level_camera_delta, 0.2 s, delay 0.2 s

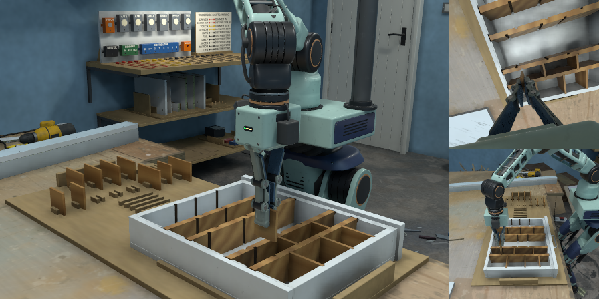R 71 339 837, 0 100 -1, 71 0 71, 5. Base. Camera 1268, 0 26 96, 100 -1 0

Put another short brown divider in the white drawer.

R500514500501501500495 B500500500
